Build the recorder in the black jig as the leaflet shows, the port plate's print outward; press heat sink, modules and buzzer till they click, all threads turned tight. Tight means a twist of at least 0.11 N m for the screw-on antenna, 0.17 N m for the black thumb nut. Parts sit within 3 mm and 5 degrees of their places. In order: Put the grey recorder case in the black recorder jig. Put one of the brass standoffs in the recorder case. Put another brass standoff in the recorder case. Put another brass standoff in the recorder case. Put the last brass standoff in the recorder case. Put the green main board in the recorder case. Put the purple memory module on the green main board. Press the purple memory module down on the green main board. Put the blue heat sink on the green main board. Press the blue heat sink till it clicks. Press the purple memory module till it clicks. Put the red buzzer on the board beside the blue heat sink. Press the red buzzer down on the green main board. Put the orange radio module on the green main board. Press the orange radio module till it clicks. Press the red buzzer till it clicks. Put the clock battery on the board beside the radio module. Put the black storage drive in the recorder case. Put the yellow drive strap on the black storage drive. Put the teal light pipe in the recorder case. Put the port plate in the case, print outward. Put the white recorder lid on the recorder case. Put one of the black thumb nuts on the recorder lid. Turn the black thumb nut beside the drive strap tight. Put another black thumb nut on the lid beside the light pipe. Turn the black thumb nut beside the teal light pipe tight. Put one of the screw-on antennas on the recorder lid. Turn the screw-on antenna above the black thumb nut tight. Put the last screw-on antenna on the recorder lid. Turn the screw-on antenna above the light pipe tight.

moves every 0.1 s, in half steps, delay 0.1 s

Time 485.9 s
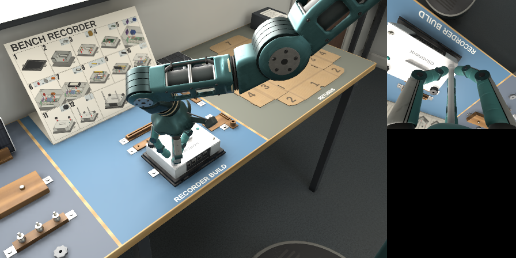C540 R488648402501600499438500422016t500484652i514508652m486508652e540571389

R502500500500382500500
R502500500500384500500
R502502500500382502500
R502502500498382502500
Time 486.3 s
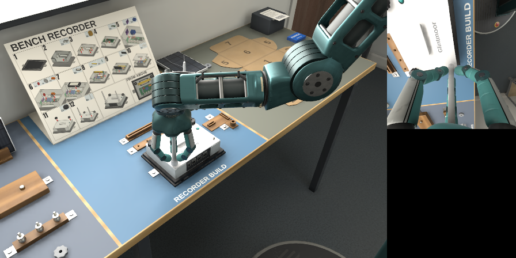C540 R488648402501600500516500401016t500484652i514508652m486508652e555580388

R502500500500386500500
R500500502500390500500
R500500502500408502500
R498500502500448502500
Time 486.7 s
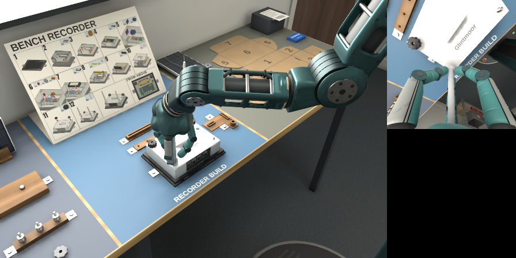C540 R488648402501600500582499443016t500484652i514508652m486508652e568585390

R500500502500482502500
hold
hold
Rt500504500i497498500m503498500
